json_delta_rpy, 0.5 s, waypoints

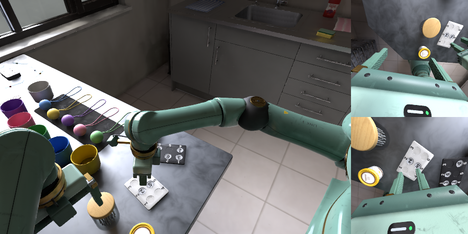R 576 101 103, 7 8 -99, 70 -72 0, 33. L 528 314 239, -1 -1 -100, 0 -100 1, 110. Camera 248 306 689, 50 -53 -68, -73 -68 -1

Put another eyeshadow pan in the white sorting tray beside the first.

{"done": true}
